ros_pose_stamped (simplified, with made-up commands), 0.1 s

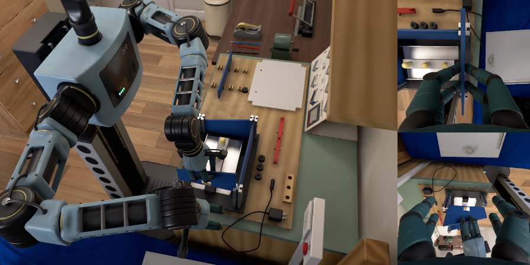R 441 -347 1067, -3 32 -95, -100 -9 0, 100, tips 18 -58 131, 19 58 131, -19 58 131, -19 -58 131. L 419 -189 993, 20 2 -98, 0 -100 -3, 0, tips 19 6 130, 19 -8 131, -19 -8 130, -19 6 130. Base. Camera 588 -615 1793, -23 56 -79, 96 27 -9
right_pose: {position: {x: 0.4414, y: -0.3475, z: 1.0667}, orientation: {x: -0.728, y: 0.665, z: 0.121, w: 0.110}}
right_gripper: {position: 0.0995}
right_thumb: {thumb_x: 0.0185, thumb_y: -0.0578, thumb_z: 0.1310}
right_index: {index_x: 0.0186, index_y: 0.0579, index_z: 0.1309}
right_middle: {middle_x: -0.0186, middle_y: 0.0577, middle_z: 0.1311}
right_ring: {ring_x: -0.0186, ring_y: -0.0577, ring_z: 0.1312}
left_pose: {position: {x: 0.4187, y: -0.1892, z: 0.9925}, orientation: {x: -0.995, y: 0.002, z: -0.102, w: 0.012}}
left_gripper: {position: 0.0000}
left_thumb: {thumb_x: 0.0185, thumb_y: 0.0059, thumb_z: 0.1302}
left_index: {index_x: 0.0186, index_y: -0.0083, index_z: 0.1309}
left_middle: {middle_x: -0.0186, middle_y: -0.0083, middle_z: 0.1303}
left_ring: {ring_x: -0.0186, ring_y: 0.0059, ring_z: 0.1303}
base: {forward: 0.0000, left: 0.0000, turn_left: 0.000}

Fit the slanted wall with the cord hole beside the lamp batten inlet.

right_pose: {position: {x: 0.4415, y: -0.3476, z: 1.0666}, orientation: {x: -0.728, y: 0.665, z: 0.121, w: 0.109}}
right_gripper: {position: 0.0993}
right_thumb: {thumb_x: 0.0189, thumb_y: -0.0580, thumb_z: 0.1306}
right_index: {index_x: 0.0186, index_y: 0.0579, index_z: 0.1307}
right_middle: {middle_x: -0.0186, middle_y: 0.0579, middle_z: 0.1310}
right_ring: {ring_x: -0.0186, ring_y: -0.0579, ring_z: 0.1311}
left_pose: {position: {x: 0.4183, y: -0.1894, z: 0.9848}, orientation: {x: -0.995, y: 0.002, z: -0.103, w: 0.012}}
left_thumb: {thumb_x: 0.0185, thumb_y: -0.0182, thumb_z: 0.1152}
left_index: {index_x: 0.0186, index_y: 0.0307, index_z: 0.1004}
left_middle: {middle_x: -0.0186, middle_y: 0.0286, middle_z: 0.1004}
left_ring: {ring_x: -0.0186, ring_y: -0.0300, ring_z: 0.1013}
base: {forward: 0.0000, left: 0.0001, turn_left: 0.000}
